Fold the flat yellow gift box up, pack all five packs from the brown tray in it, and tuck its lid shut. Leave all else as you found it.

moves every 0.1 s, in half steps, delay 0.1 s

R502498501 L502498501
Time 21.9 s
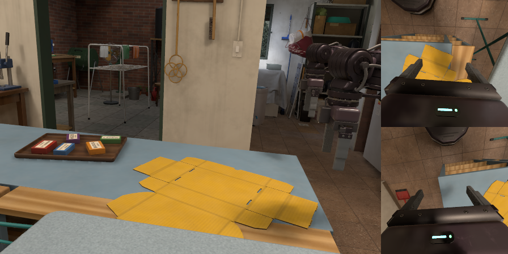C515 R613555519500600500477500403110e703512531 L585560411500600500477500403110e675512422

B500498502
B501494506
B502489511
B503483517
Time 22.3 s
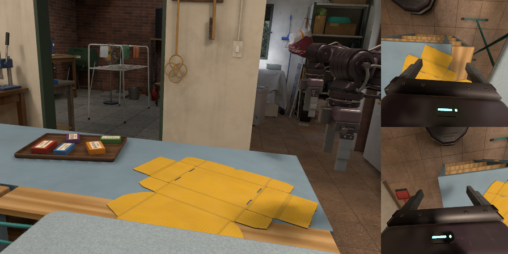C515 R613554518500600500479500402110e702512532 L586560410500600500479500402110e676512423

B505476523
B506471528
B507466533
B508461538
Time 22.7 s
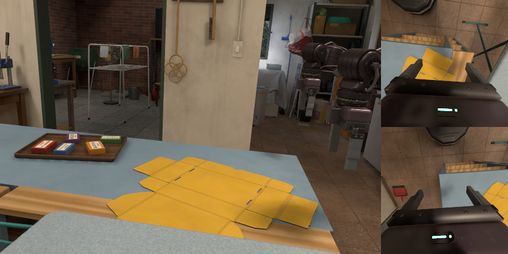C515 R610555522500600500486500401110e699512540 L592560412500600500486500401110e680512430

B509456543
B510452547
B512449551
B513445555
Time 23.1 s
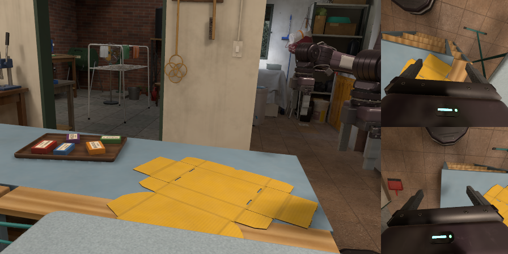C515 R605554526500600500499500400110e691512555 L602560414500600500499500400110e686512444

B514441558
B514438561
B515436563
B515434566
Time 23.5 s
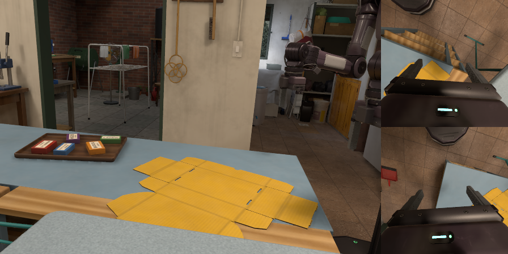C515 R597555531500600500518500402110e676512574 L614560420500600500518500402110e691512464

B516433567
B516432568
B517430569
B517430570
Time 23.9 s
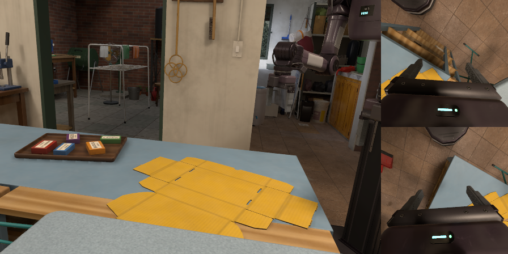C515 R587555534500600500538500407110e656512593 L626560429500600500538500407110e693512488

B517431569
B516432568
B516432567
B515434565
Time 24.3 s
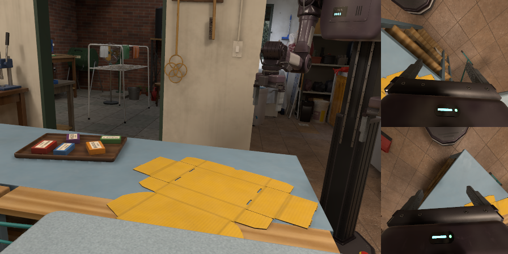C515 R576555535500600500556500417110e631512607 L637559441500600500556500417110e690512512

B515437563
B514439561
B513442558
B512446554
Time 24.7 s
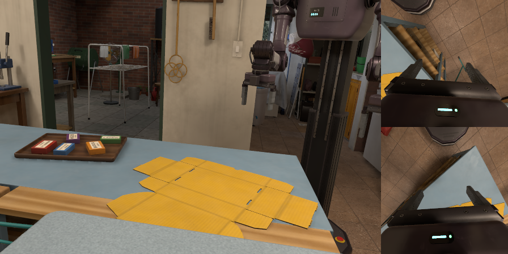C515 R567555534500600500571500430110e606512616 L644559454500600500571500430110e682512534

B512449550
B510453546
B509458541
B508463537
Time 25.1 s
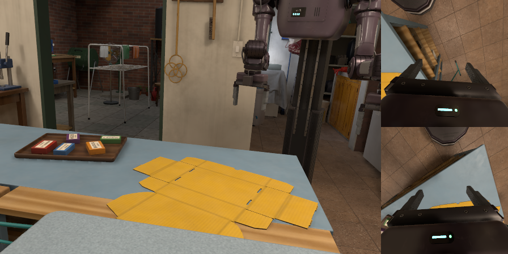C515 R559555532500600500581500441110e585512619 L648559464500600500581500441110e673512550

B507468532
B505473527
B504478521
B503484516
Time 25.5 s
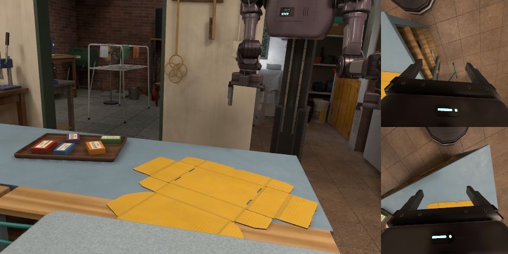C515 R555555530500600500586500449110e572512619 L649559471500600500586500449110e666512559

B502490510
B501495505
B501495503
B505488507
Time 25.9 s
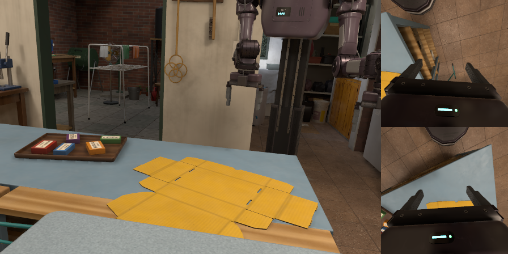C515 R553555530500600500587500451110e567512619 L649559473500600500587500451110e663512563

B510477513
B514467519
B518458524
B521451529
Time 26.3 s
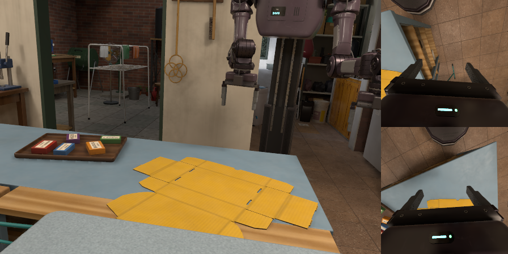C515 R547554528500600500589500455110e558512617 L645560475500600500589500455110e656512565

B524446532
B526443534
B527442535
B526442536
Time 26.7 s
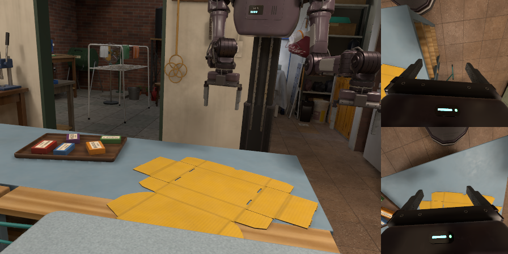C515 R530555522500600500593500465110e533512613 L633559480500600500593500465110e636512570

B526443535
B524446532
B522451529
B518457525
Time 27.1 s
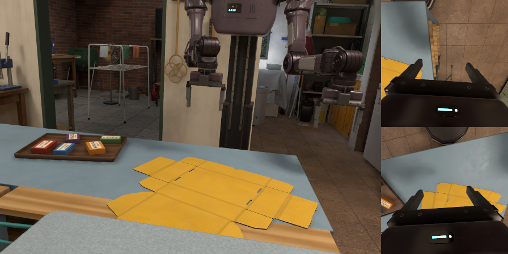C515 R513555515500600500597500474110e507512605 L620559483500600500597500474110e614512573

B515465521
B511475515
B507485509
hold
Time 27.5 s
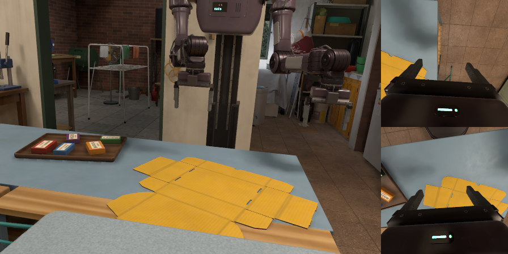C515 R504555510500600500598500480110e492512599 L613559484500600500598500480110e600512574

hold
hold
hold
hold
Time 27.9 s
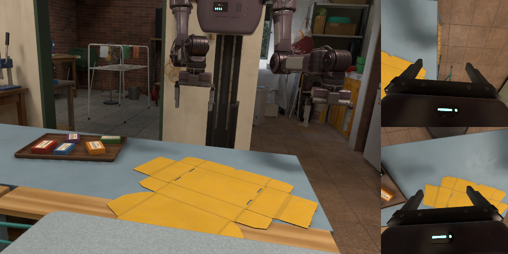C515 R506554510500600500598500480110e490512598 L614560485500600500598500480110e599512574

hold
hold
hold
hold
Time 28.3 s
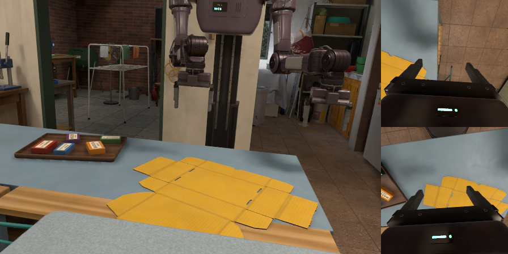C515 R505555509500600500598500480110e490512598 L613560484500600500598500480110e599512574

hold
L496496499498502499500
L490492488495506497500
L483486478493510496500
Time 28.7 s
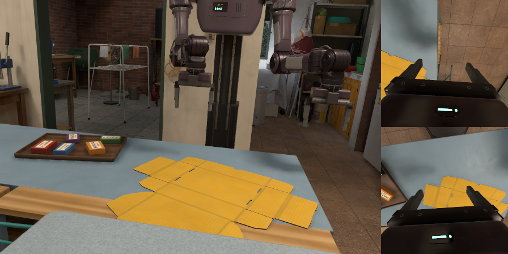C515 R505555510500600500598500480110e490512598 L613559484500600499598499479110e599512574

L476480465490516494500
L468474453487522491500
L461468444483528490500
L451460437478534489500
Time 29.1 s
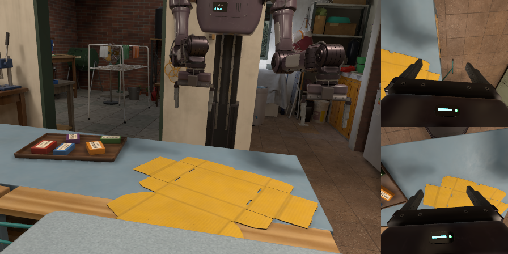C515 R505555509500600500598500480110e490512598 L607555475505599490594492466110e600511571

L439454430475538486500
L427448427473542485500
L415444426472548483500
L403438428470552481500
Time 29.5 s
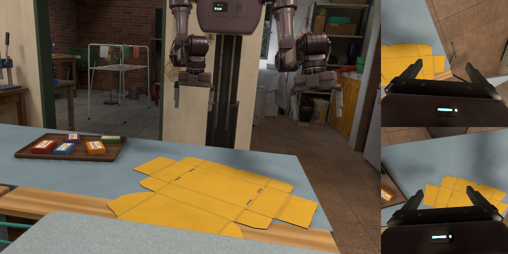C515 R505555509500600500598500480110e490512598 L593545459509595469578474442110e602509565

L392436435467556480500
L382438444467558478500
L373442455469562478500
L367448469468566476500
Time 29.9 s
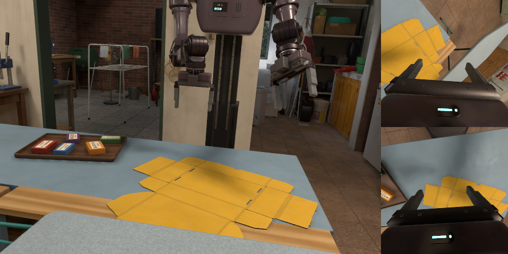C515 R505555509500600500598500480110e490512598 L568532445505583445542448425110e604504557

L363458485470568475500
L365472501472570475500e509470460
L369488516475570472500e515466458
L380504532477570469500e513464459
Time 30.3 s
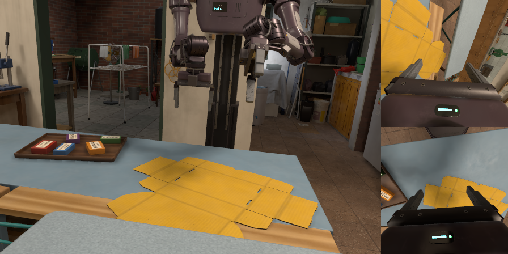C515 R505555510500600500598500480110e490512598 L539524443487570430491429430110e606499549

L392518543481572468500e514462463
L408528551483572468500e514458461
L427534552485570469500e514454461
L448534550486566466500e511450459
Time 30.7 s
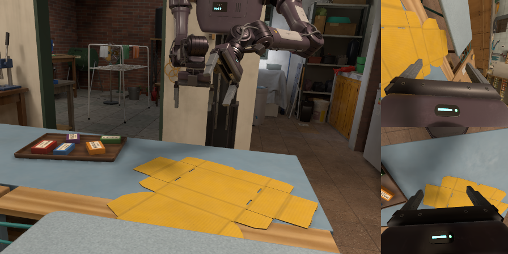C515 R505555510500600500598500480110e490512598 L517529452466565432442429460110e610490540

L469532544488564466500e509444458
L487530535488562466500e509438458
L509526524490558465500e508432460
L530524517492552465500e507430465
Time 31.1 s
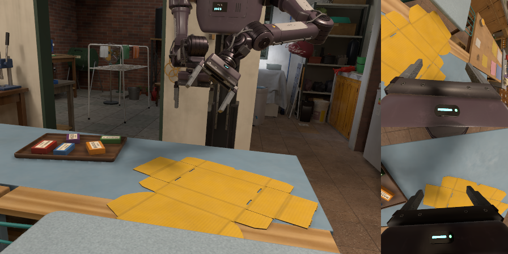C515 R505555510500600500598500480110e490512598 L511537461454570445416446502110e613478531

L548522507494546464500e506432469
L565520502497540466500e508434475
L575516500501534466500e507436479
L582512496501528468500e506440484
